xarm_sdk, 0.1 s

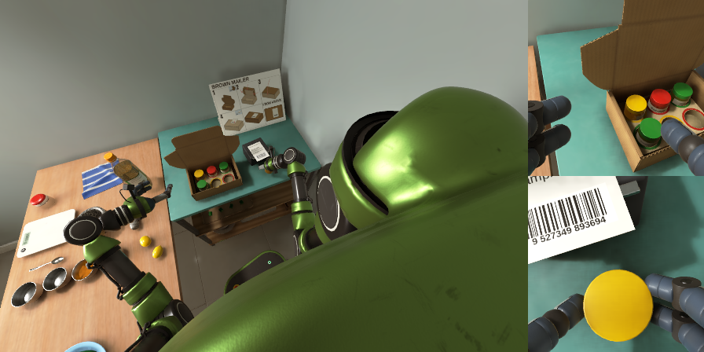R 502 -370 851, 47 -16 -87, -33 -94 0, 39, tips 0 -28 145, 12 28 146, -12 28 146. L 564 108 1052, 68 -53 -50, -62 -79 0, 66, tips 0 42 145, 12 -41 146, -12 -41 146. Base. Camera 87 -39 1655, 41 -29 -86, -58 -81 0
right.set_servo_cartesian([501.5, -370.1, 850.5, 180.0, -29.9, -19.3])
right.set_gripper_position(264)
right.move_thumb(0.0, -28.0, 144.5)
right.move_index(11.5, 28.4, 146.2)
right.move_middle(-11.5, 28.3, 146.1)
left.set_servo_cartesian([564.1, 107.8, 1052.1, 179.9, -59.9, -38.0])
left.set_gripper_position(442)
left.move_thumb(0.0, 42.0, 145.4)
left.move_index(11.5, -40.7, 146.4)
left.move_middle(-11.5, -40.6, 146.4)
base.move(0.0, 0.0, 0.0)

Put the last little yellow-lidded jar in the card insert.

right.set_servo_cartesian([501.6, -369.7, 855.8, 179.9, -29.8, -19.1])
right.set_gripper_position(163)
right.move_thumb(0.0, -16.3, 141.5)
right.move_index(11.5, 18.7, 144.0)
right.move_middle(-11.5, 18.6, 144.0)
left.set_servo_cartesian([564.2, 107.6, 1052.0, 179.8, -59.8, -38.0])
left.set_gripper_position(446)
left.move_thumb(0.0, 41.4, 144.8)
left.move_index(11.5, -40.5, 146.3)
